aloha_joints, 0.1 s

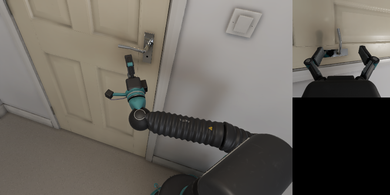R joints -50 -11 105 -106 65 2, 502 211 1005, 95 -23 23, -19 18 97, 96. Torso joints 59. Camera -57 456 1466, 59 -36 -72, -45 -89 8
[-0.871, -0.197, 1.825, -1.851, 1.133, 0.041, 1.00, 0.059]

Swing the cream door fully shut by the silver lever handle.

[-0.964, -0.210, 1.846, -1.836, 1.225, 0.022, 1.00, 0.059]
